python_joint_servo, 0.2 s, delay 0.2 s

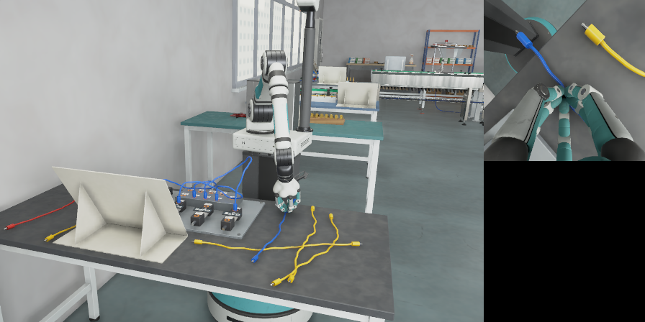R joints -32 42 109 13 47 20, 403 265 839, -32 0 -95, 95 2 -32, 9, tips 0 -14 147, 11 -4 147, 7 10 146, -8 10 147, -12 -4 147. Torso joints 704. Base. Camera 1888 733 1499, -87 -40 -29, -42 91 1
arm.servo_j([-0.560, 0.725, 1.896, 0.232, 0.813, 0.350])
arm.gripper.move(0.009)
arm.move_thumb(0.000, -0.014, 0.147)
arm.move_index(0.011, -0.004, 0.147)
arm.move_middle(0.007, 0.010, 0.146)
arm.move_ring(-0.008, 0.010, 0.147)
arm.move_little(-0.012, -0.004, 0.147)
torso.move(0.704)
base.move(0.000, 0.000, 0.000)

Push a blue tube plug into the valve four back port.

arm.servo_j([-0.640, 0.670, 2.019, 0.238, 0.756, 0.322])
arm.gripper.move(0.008)
arm.move_thumb(0.000, -0.012, 0.147)
arm.move_middle(0.007, 0.011, 0.147)
arm.move_ring(-0.007, 0.010, 0.146)
